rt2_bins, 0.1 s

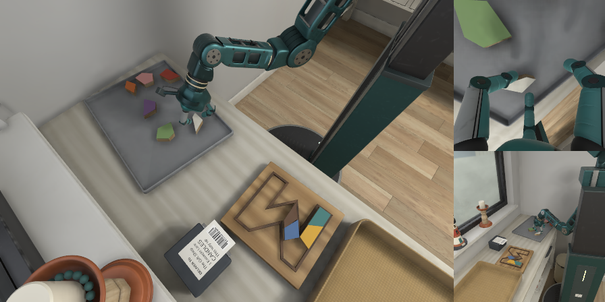R 374 350 45, 19 -11 -97, -1 -99 11, 74, tips 0 -31 152, 63 36 153, -27 16 153. Base. Camera 35 710 677, 24 -41 -88, -86 -51 0

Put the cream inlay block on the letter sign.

0 128 128 126 128 128 128 128 128 128 128 129 129 128 128 128 128 128 128 128
